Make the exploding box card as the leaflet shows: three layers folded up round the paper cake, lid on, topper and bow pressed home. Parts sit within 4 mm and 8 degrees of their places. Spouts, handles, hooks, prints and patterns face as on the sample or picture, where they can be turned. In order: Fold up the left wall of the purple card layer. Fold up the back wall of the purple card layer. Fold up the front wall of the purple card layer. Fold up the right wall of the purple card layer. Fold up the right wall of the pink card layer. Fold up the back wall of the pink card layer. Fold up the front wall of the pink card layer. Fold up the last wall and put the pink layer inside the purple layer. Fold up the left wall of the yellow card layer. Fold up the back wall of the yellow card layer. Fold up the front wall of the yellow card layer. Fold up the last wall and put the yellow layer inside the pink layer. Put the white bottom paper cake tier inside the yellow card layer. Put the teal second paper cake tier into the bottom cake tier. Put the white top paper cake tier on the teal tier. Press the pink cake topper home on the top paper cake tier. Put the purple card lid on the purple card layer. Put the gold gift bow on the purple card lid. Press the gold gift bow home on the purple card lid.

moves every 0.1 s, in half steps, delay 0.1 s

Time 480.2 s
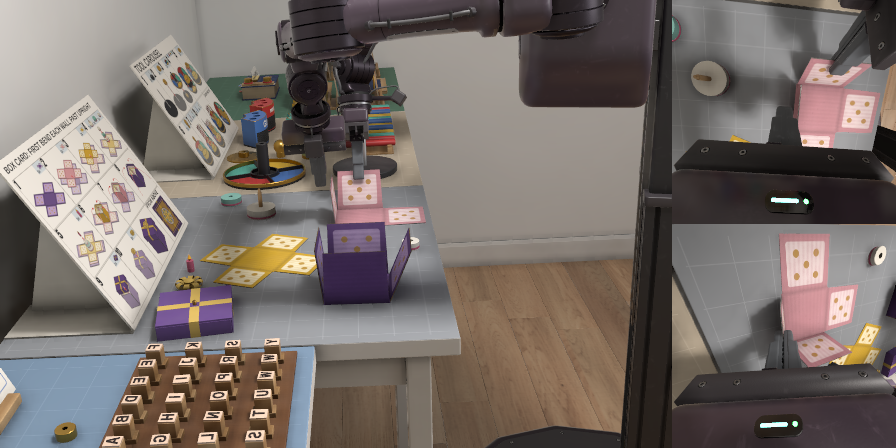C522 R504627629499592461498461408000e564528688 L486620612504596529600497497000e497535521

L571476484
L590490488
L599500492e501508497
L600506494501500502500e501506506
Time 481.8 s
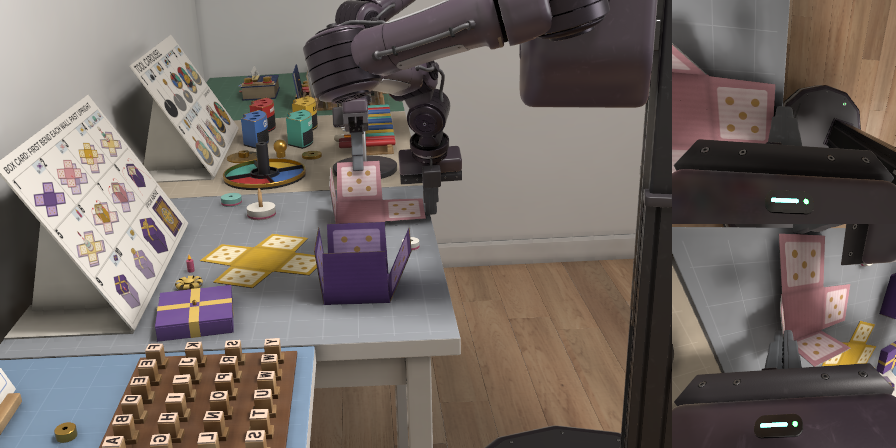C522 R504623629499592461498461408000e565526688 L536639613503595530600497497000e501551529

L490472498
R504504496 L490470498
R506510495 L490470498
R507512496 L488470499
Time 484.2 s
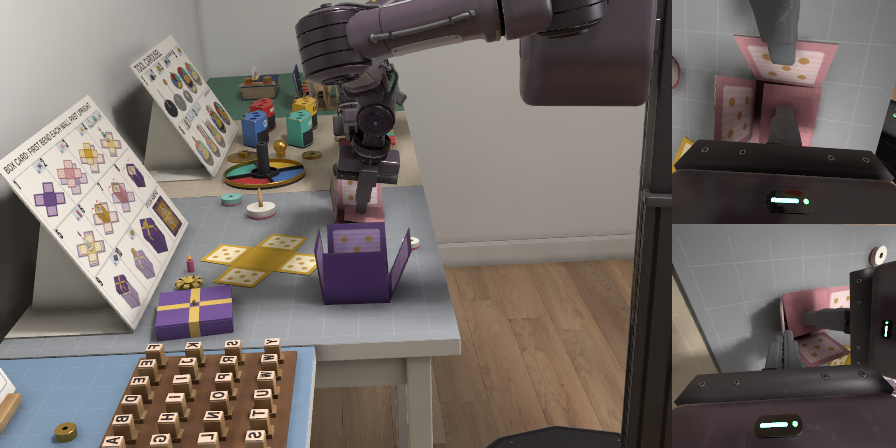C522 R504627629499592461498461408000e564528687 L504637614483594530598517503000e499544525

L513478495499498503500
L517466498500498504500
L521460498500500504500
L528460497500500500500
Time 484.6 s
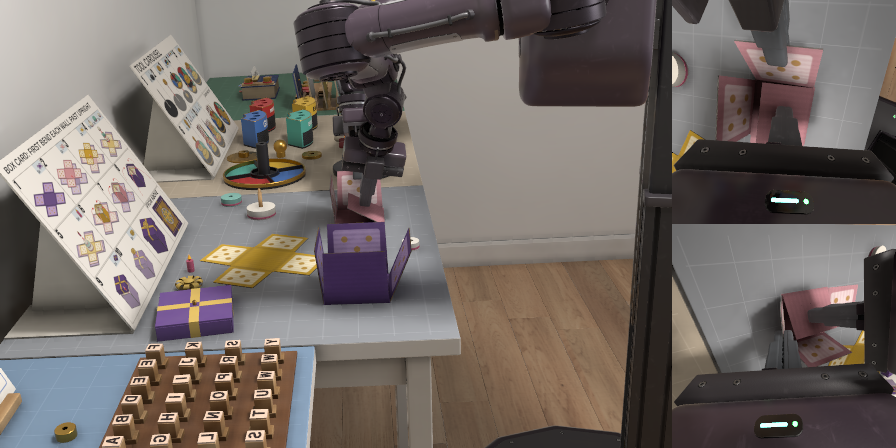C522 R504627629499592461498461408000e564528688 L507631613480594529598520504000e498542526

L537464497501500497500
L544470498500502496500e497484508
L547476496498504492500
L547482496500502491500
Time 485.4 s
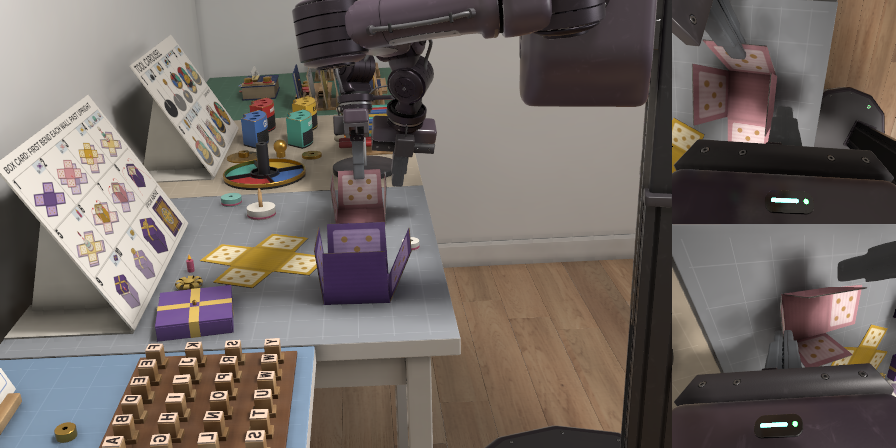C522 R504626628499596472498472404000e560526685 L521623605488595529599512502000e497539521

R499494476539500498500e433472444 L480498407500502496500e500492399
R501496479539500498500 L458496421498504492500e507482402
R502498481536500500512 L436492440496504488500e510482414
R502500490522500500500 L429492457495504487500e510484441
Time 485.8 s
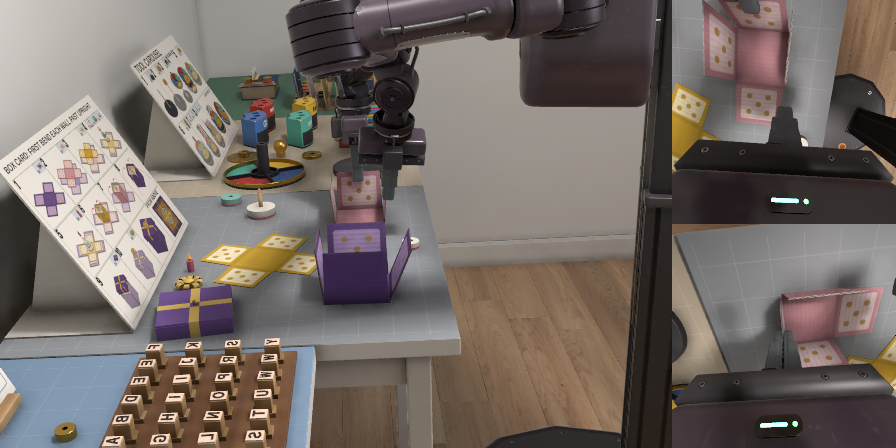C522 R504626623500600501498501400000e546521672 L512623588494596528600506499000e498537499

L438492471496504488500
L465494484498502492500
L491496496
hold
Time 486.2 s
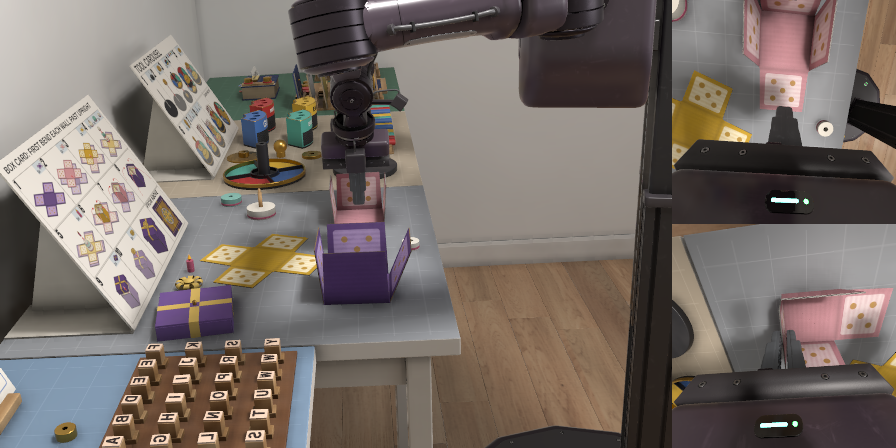C522 R503626623500600504498504400012e545521670 L503622584501596527600499498000e500535494

hold
hold
hold
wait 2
L504500503
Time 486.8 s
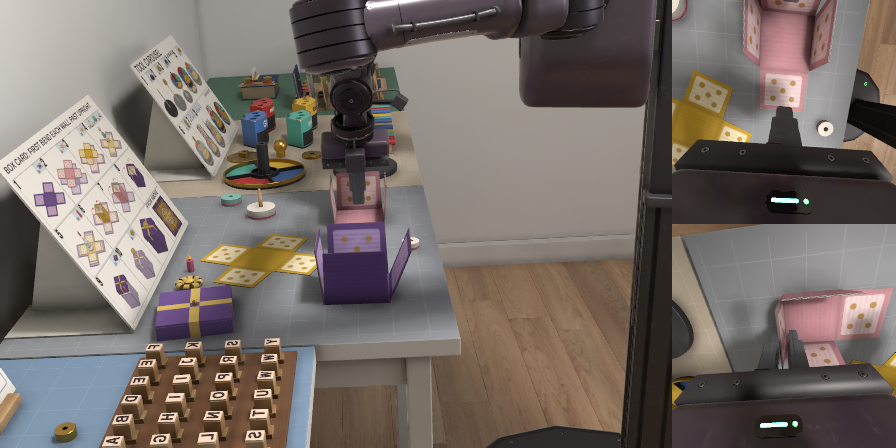C522 R503626622500600504498504400012e545521670 L503622584501596527600500498000e500535494

R504500500
hold
hold
hold
R503484501
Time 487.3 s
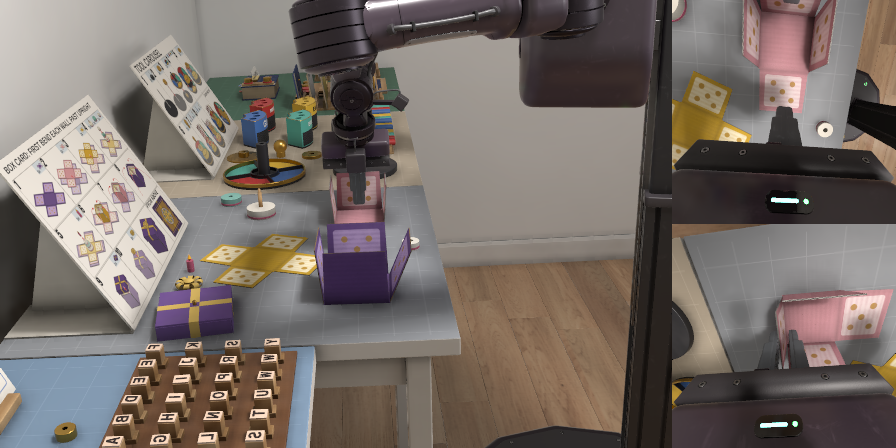C522 R504626622500600504498504400012e545521670 L503622584501596527600500498000e500535495

R504470500500504500517
R512464494492530497500
R522466491484560495500
R530478489478582493500
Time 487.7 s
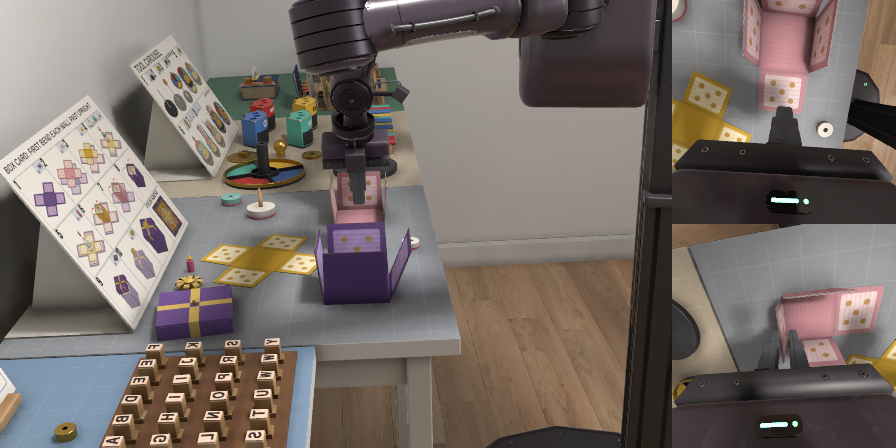C522 R505620622502600499482500402012e549520675 L503622584501596527600500498000e500535494

R534492487476592492500e546526546
R534500487475596490500
R531500486473598491500
R531500486474600493500
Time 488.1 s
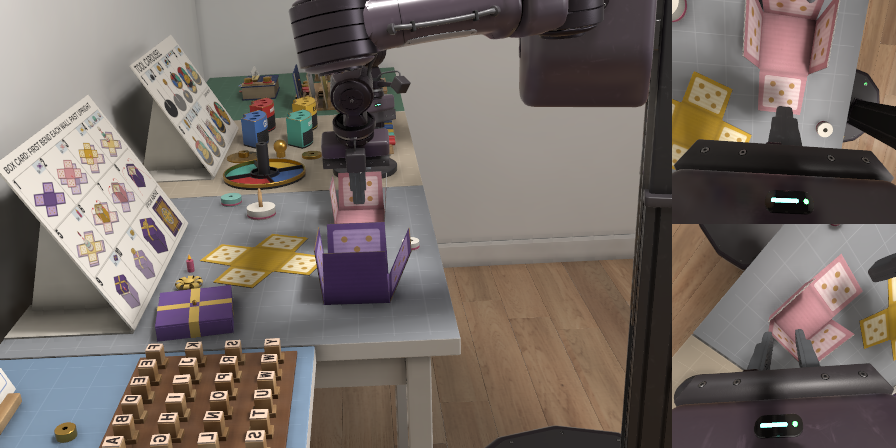C522 R512618619501598480423488438029e561527686 L503622584501596527600500498000e500535494

R529502486476594492500
R520520481481572494500e542528521
R508536480488546495471
R501534484494522496500 L499506494496500500500
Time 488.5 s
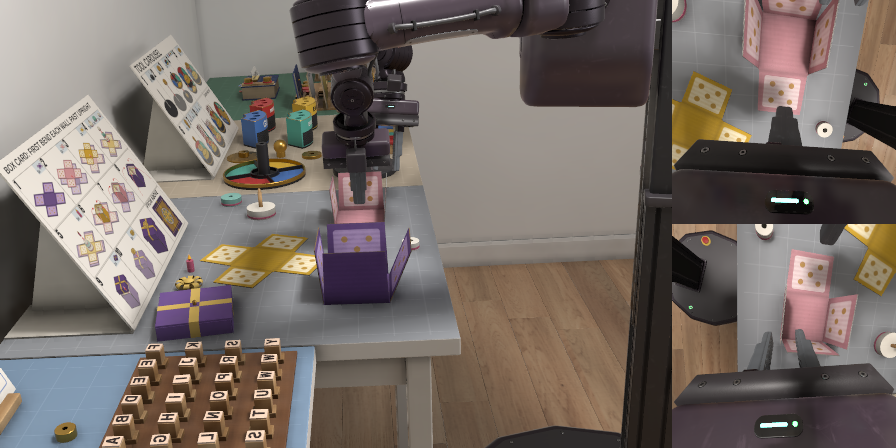C522 R517621616488594467401487496029e571534691 L504622585501596527600500498000e500535495

R498524487498506501500 L499512489491500500500
R504512494499500507500 L500518487487500502500
R508504498500500513500 L503522483483500502500
R513500500502498521500 L503526479480500501500
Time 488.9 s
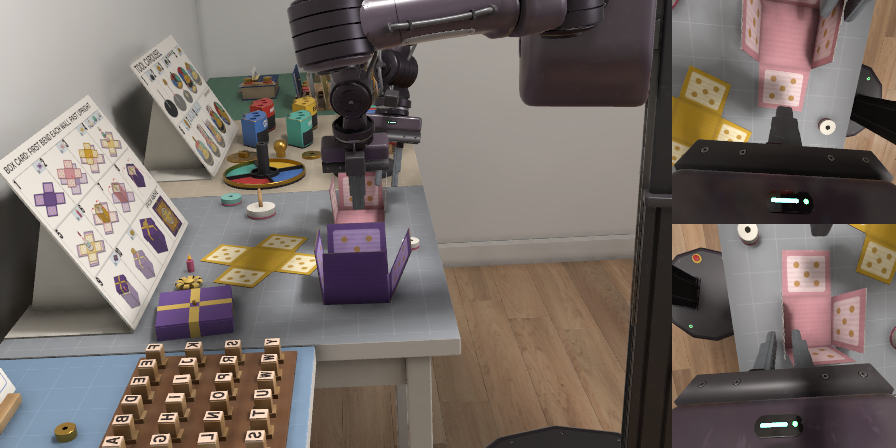C522 R517626614484593466401484503005e573537692 L503625582500598520600500498000e498535499

R517502498502498526500 L502532477478500500500
R517502498501500529500 L501538479478500500500
R513502500500500527500 L499540485482500500500
R509494500499500516500 L499536489487500502500
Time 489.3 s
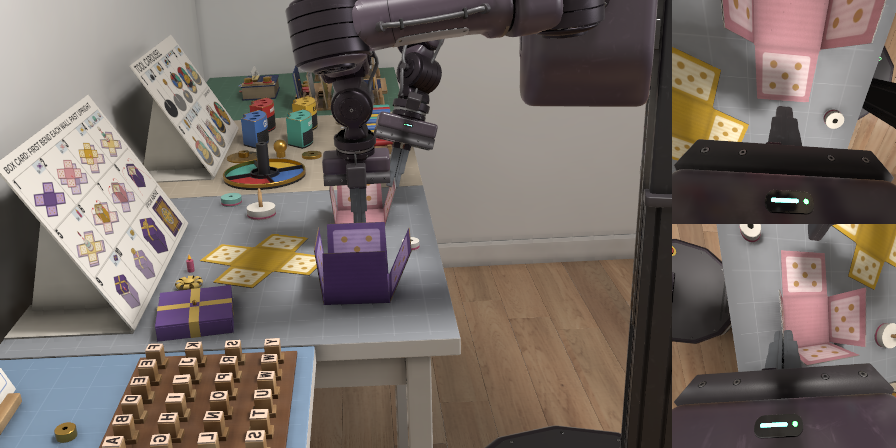C522 R520627614467588467406465502000e584539695 L503633578501600503600500498000e497537508

R504484498 L501530493492500502500
R500478496501500502500 L500524496494500501500
R501480497 L500518500
R502486499 L503510510
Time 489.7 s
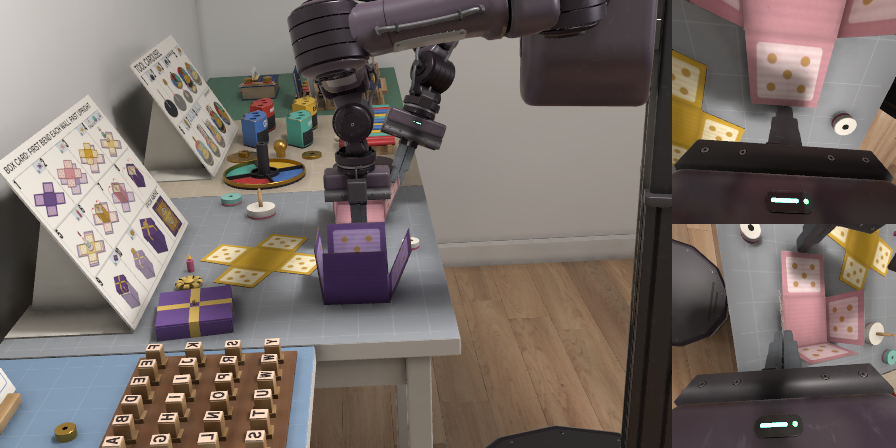C522 R520624614462587467408461502000e586538696 L503639577500600497600500498000e497540512

L504500516
L501484515e498490514
R501500493 L501470515e497482508
R501504488 L502468513e497480504
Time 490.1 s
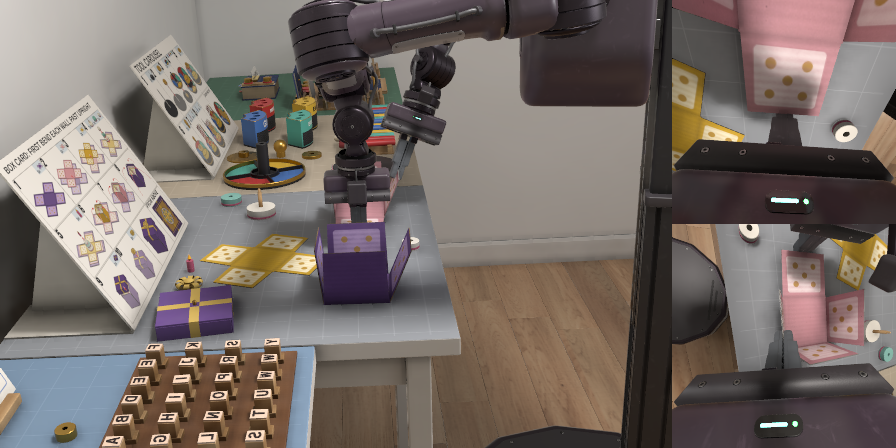C522 R520623615462587469408461502000e586538696 L503638579500600496600500498000e497539515

R501508488 L505470513
R500508491 L505472513e498478514
R499510494 L505470515502500499500e498466514
R500512496 L505472518506500499500e499472503
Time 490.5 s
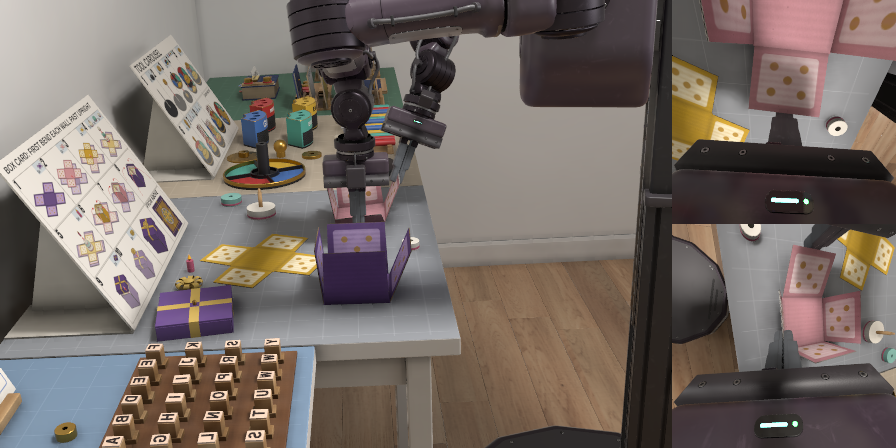C522 R521625614463587468408461502000e586539696 L503632582500600497600500498000e497533517

R501512497 L502476521512500501500
L502482526521500501500
L503486532529500499500e502520454
L502492539535500498500
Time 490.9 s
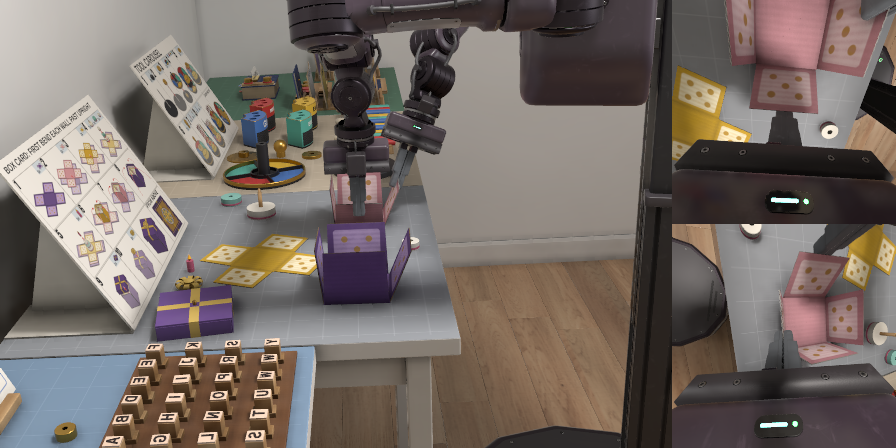C522 R520627614462587467408461502000e586539696 L503628588500600509600500498000e497533512

L501496547538500499500
L501502547538500499500
L504510543538500499500
L502518539538500499500
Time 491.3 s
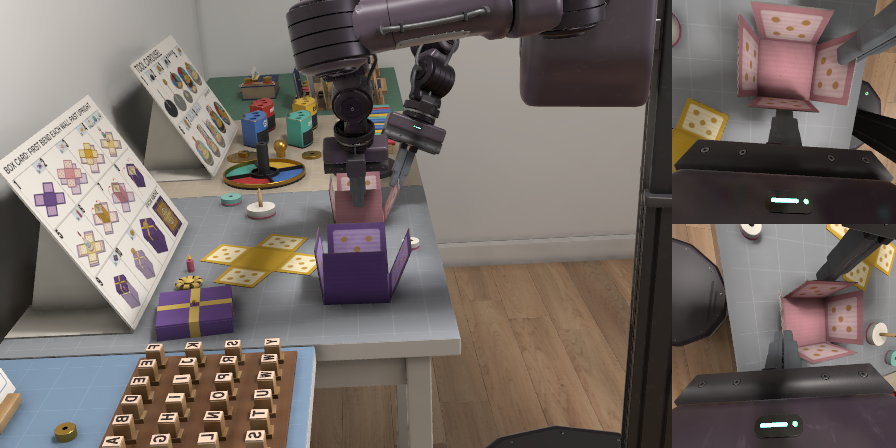C522 R520627614462587467408461502000e586539696 L503628598501594535600500498000e499540502

L502522535536500500500
L502524530527500500500
L501524529518500500500
L501522524
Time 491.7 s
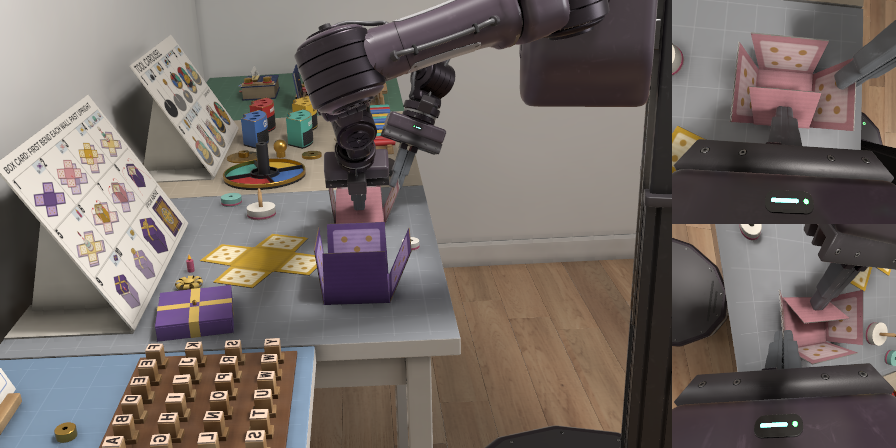C522 R520627614462587467408461502000e586539696 L503633606501583555600500498000e501549497

L503520519e498512519
L504518512e497506517
L502516508e498506514
hold
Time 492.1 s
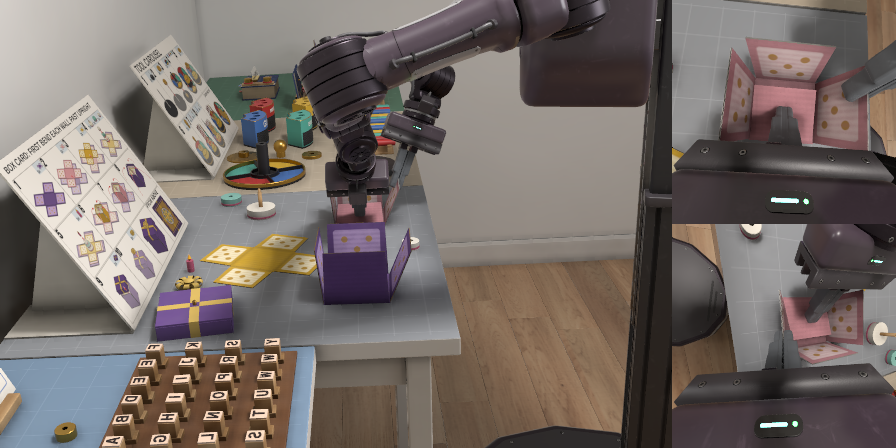C522 R520627614462587467408461502000e586539696 L503637610501582557600500498000e501551500

hold
L501498493
L502490486
L502482481
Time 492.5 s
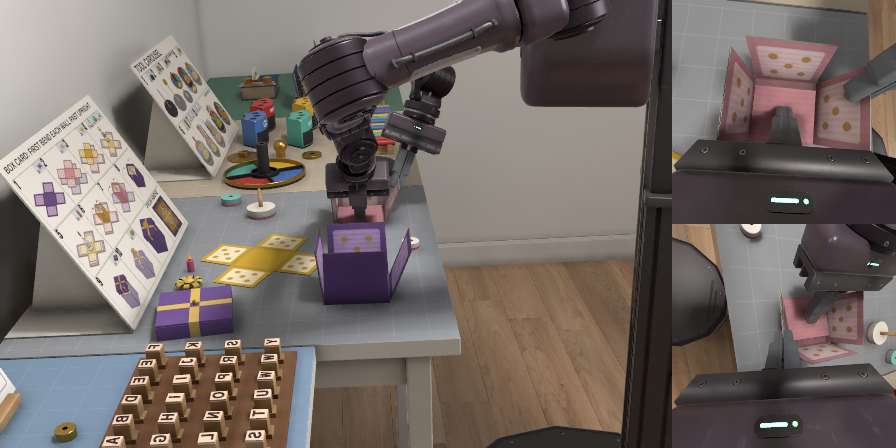C522 R520627614462587467408461502000e586540696 L503637609501582557600500498000e501550499

L503476479
L502472472498500501500
L501470466494500501500
L500472460487500500500
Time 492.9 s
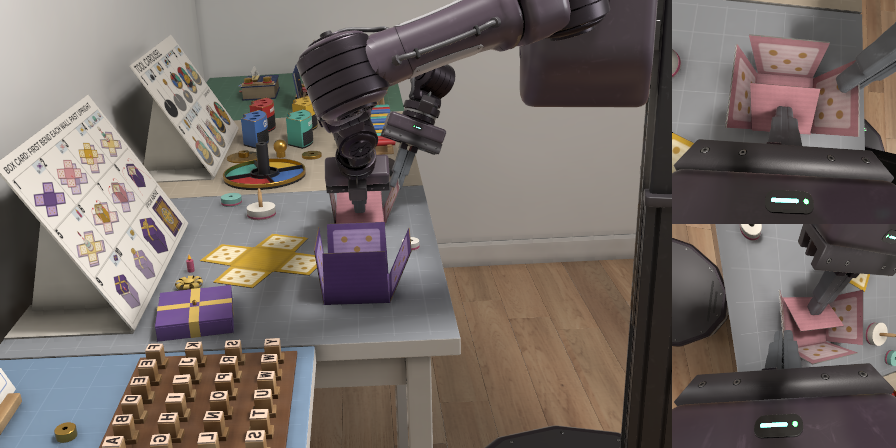C522 R520627614462587467408461502000e586539696 L503632604501583556600500498000e501546494

L500476455482500500500
L500480455480500501500
L500484460479500499500e492468511
L501490475487500500500
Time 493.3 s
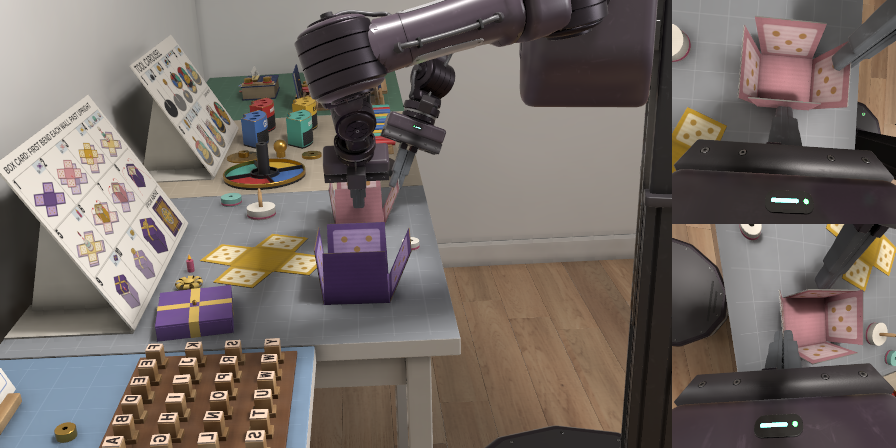C522 R520627614462587467408461502000e586539696 L503627595501589545600500498000e501540493

hold
hold
hold
hold
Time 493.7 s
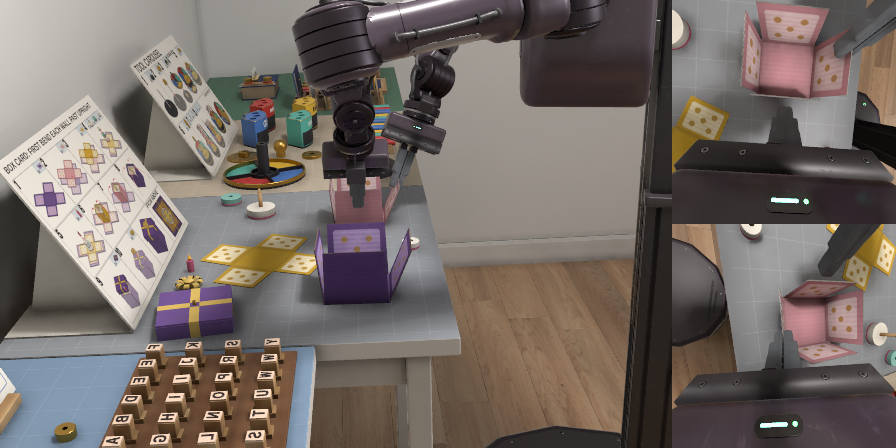C522 R520627614462587467408461502000e586539696 L503626593501591541600500498000e500539493

R502484499e496488500 L498494483
R502464499 L492486462
R501436497 L484476434
R503414492 L477466411
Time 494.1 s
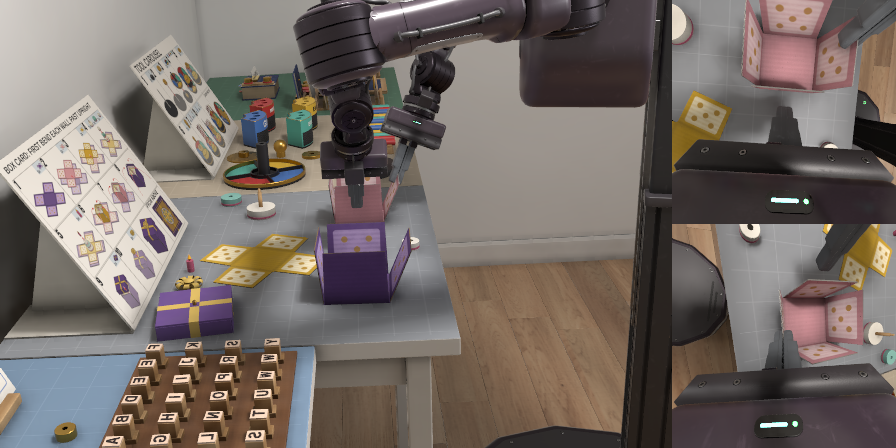C522 R520622614462587467408461502000e587536696 L501624587501591541600500498000e503537485

R501408479 L474462401
R500418460 L474464399e551472416
R498444434 L471464403e552474426
R498470411 L471466403e559480430
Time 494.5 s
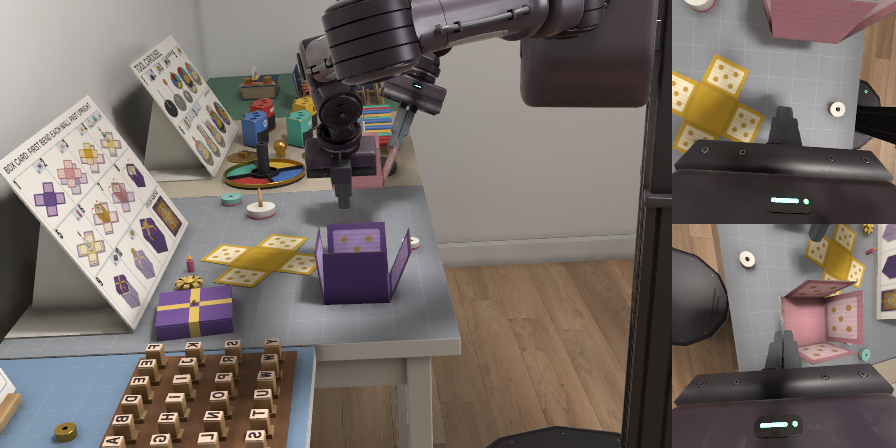C522 R520603608462586467408460502000e579530694 L496616566500591541600501498000e515531466

R497488401500502500500e374488443 L472466400
R498496398e375488426 L474464401
R499498397e385492415 L474462401
R499500402e398496408 L475464403
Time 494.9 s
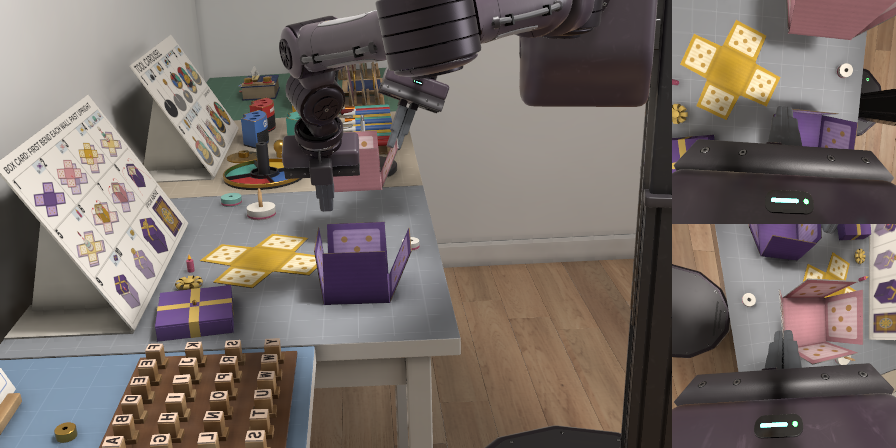C522 R519601586462587468408461503000e552527679 L489609544501591542600500498000e530529453

R499500402 L474462404
R499500400498502501500 L474464404
R499498402 L474464405
R499498402 L475466412
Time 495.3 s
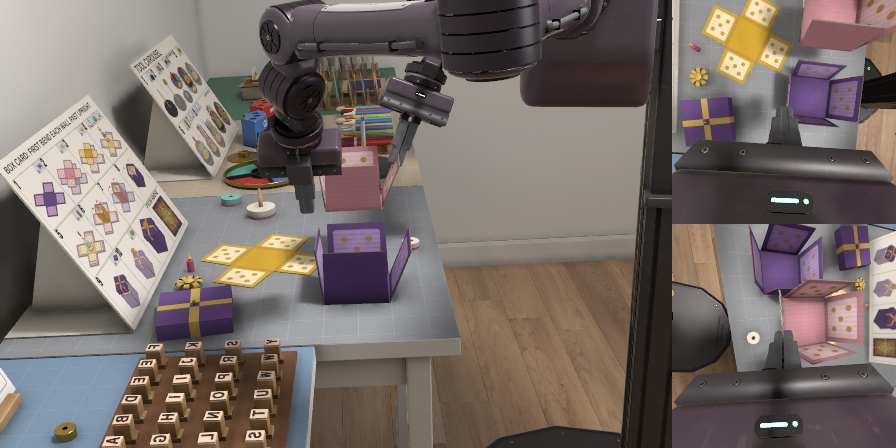C522 R518601564462587468408461504000e535527656 L483601522501591542600500498000e541529446

R500500403500500500500e459498393 L481472431
R501500410e469496399 L489480456
R502498434 L496490479
R502498459
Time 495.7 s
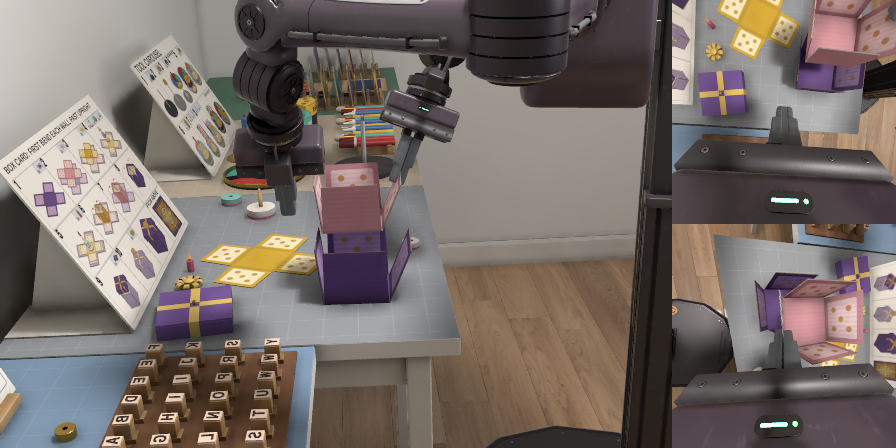C522 R518602543462587468408461504000e528527635 L479596508501591542600500498000e544529445

R502498481
hold
hold
hold
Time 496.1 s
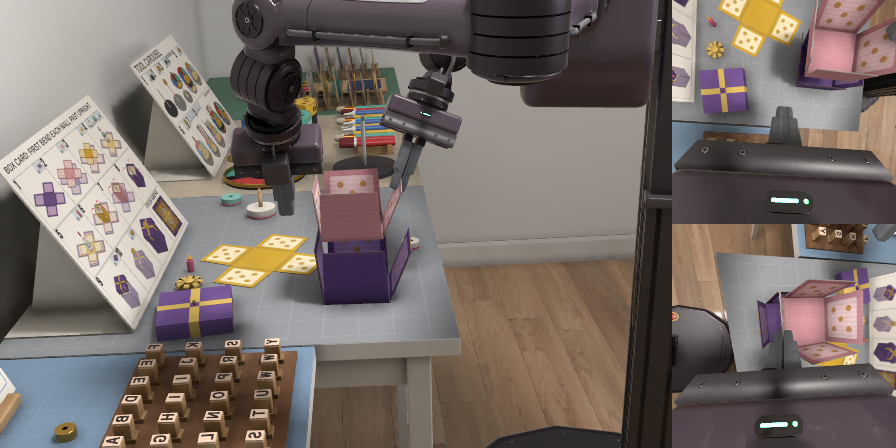C522 R517601540462587468408461504000e528527632 L479596509501591541600500498000e544529445

R505506502
R508518503 L503498501
R507532501500502500500
R504544503
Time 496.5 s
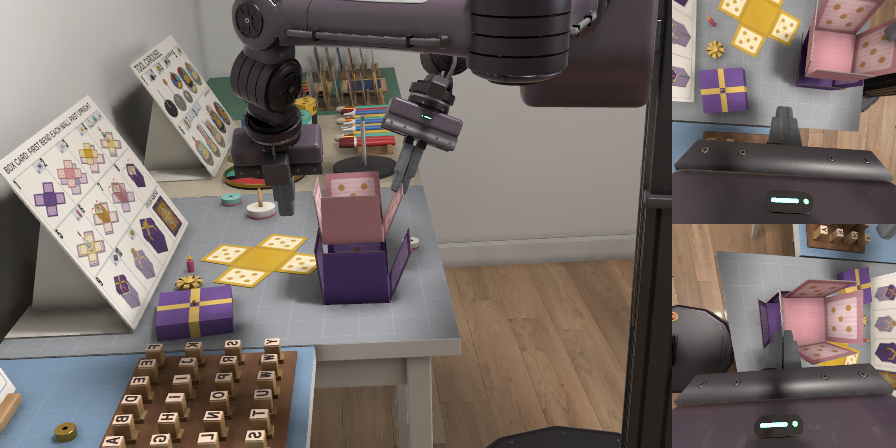C522 R518604540462587468408461504000e528530632 L479596508501591541600500498000e544529445

R502550504
R501552502
R503552501e500520496
R503548501e502520495
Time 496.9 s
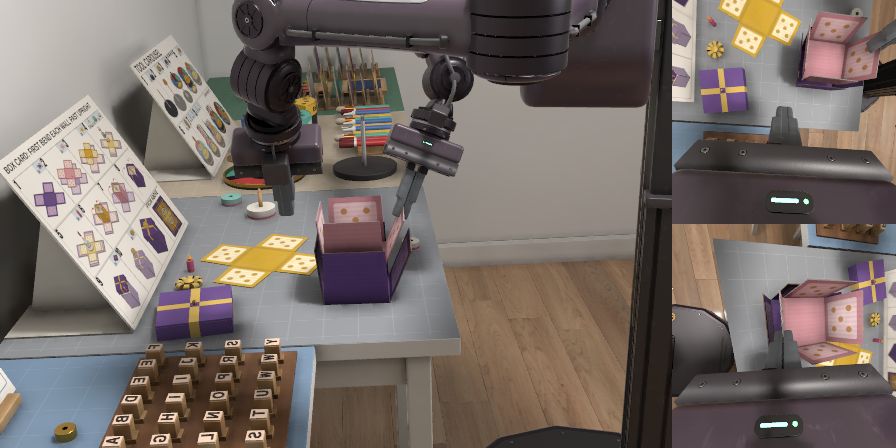C522 R518616540462587468408461505000e528535631 L479596508501591541600500498000e544529445

R503536501
R502524504499500498500
R496514502500500487500
R492510502499500476500
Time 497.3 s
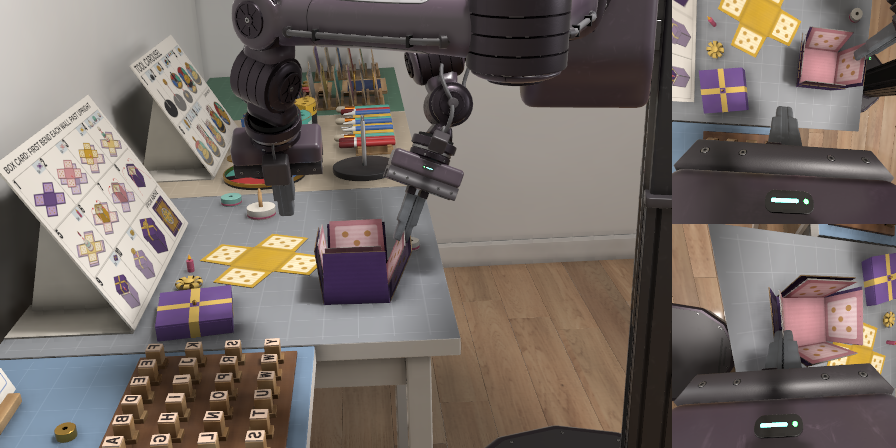C522 R518623540463587468407463505000e528539632 L479596508501591541600500498000e544529445

R492510502499500480500
R496510502499500489512
R501506502
hold
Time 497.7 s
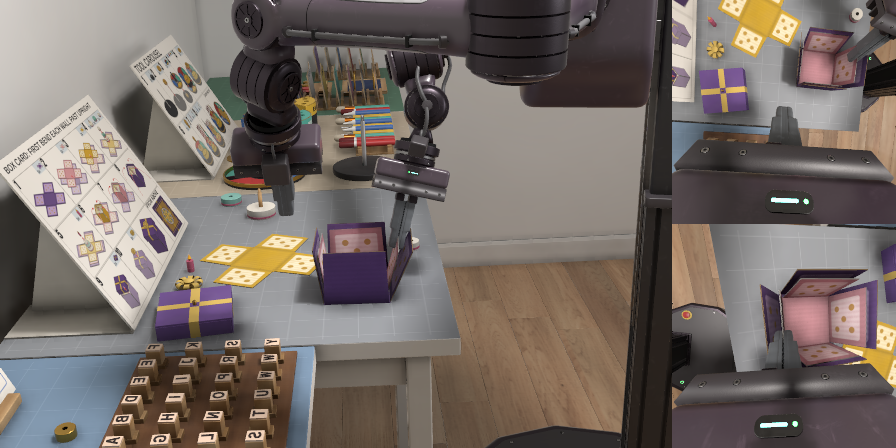C522 R516626540474591468403475505000e529540633 L479596508501591541600500498000e544529445

hold
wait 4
R501498502
hold
hold
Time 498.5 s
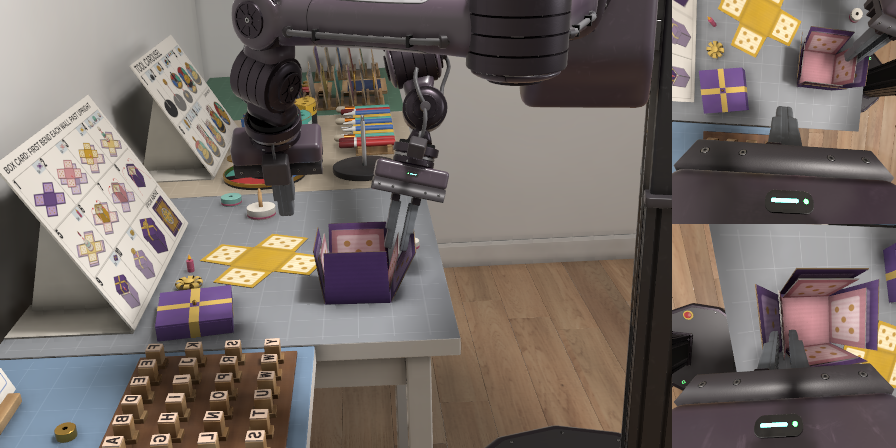C522 R516626540474591468403475505012e529540634 L479596508501591541600500498000e544529445

hold
R505486506 L493508513496502500500
R511470512500500500540 L481518525490508503500
R509448518499500498540e500472518 L466534544484514504500
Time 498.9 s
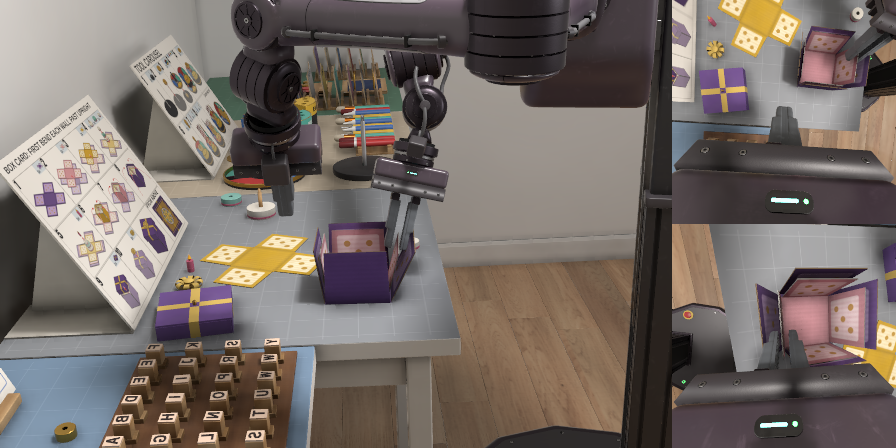C522 R517624541474591468403475505012e529539635 L477597510501592539600500496000e539528447

R500436527499502498540e502464526 L454546559478518505500
R468452539496508496540e506472546 L448552566476520505500
R436476550492512493535 L446552566476520506500e402490586
R419490557491514491500 L446552566476520506500
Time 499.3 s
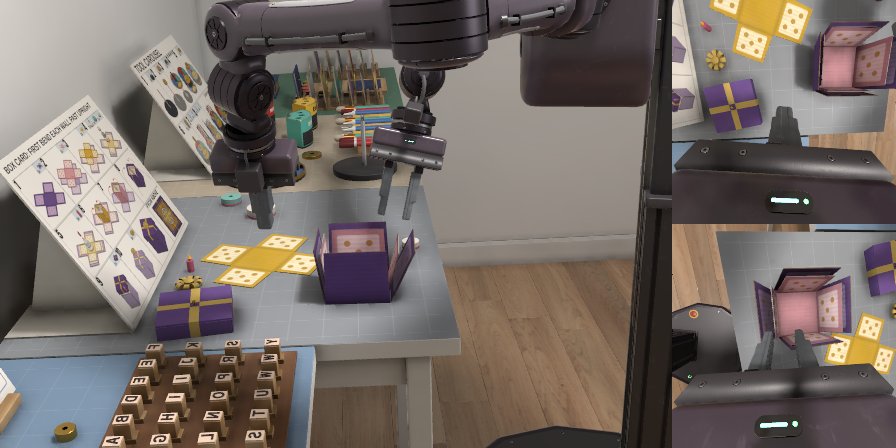C522 R512614547475591467403477509042e531533645 L467608522503597524598502482000e518526463

R419496557490514489500 L446550566477520507500
R421498556491516491500 L449552564477520507500
R420498554491516491500e513498529 L449548559477520507500
R418498555491514491500 L461534547482516505500
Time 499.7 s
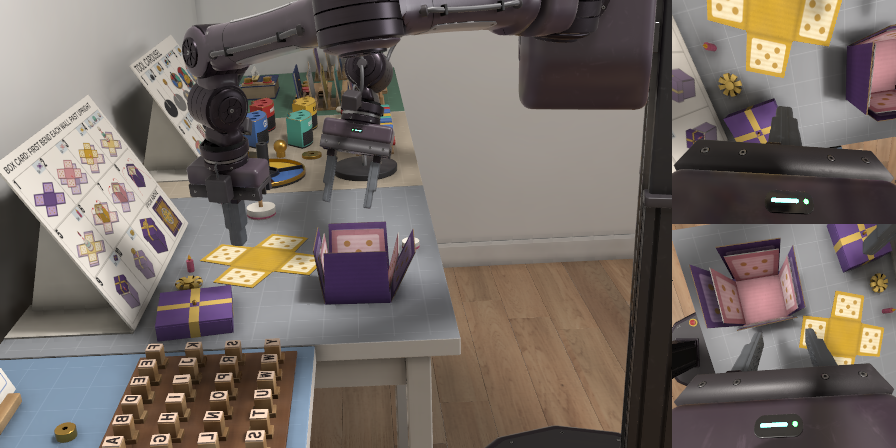C522 R494613560478590463403486522055e534534654 L454620537501600506594501467000e502527487

R417498558491514491500 L478522531488510504500
R421500556491516491500 L492510515
R422504553492516493500
R430522547494514492500
